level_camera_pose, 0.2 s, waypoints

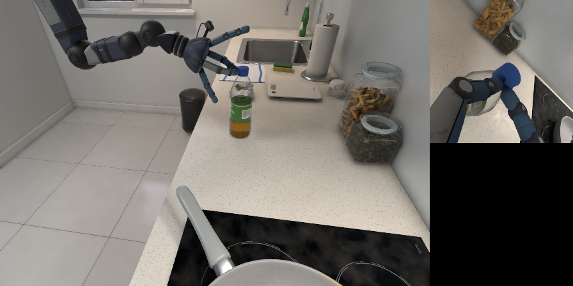R 51 268 709, 91 37 -17, -18 0 -98, 3, tips 0 -10 147, 115 0 129, 0 10 147, -115 0 129. Base. Camera 488, -1 60 80, 100 1 0
R513567427591537483482500402003t500500500i500500500m500500500r500500500 B500500500

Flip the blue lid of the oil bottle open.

R513566427591537483482500402003
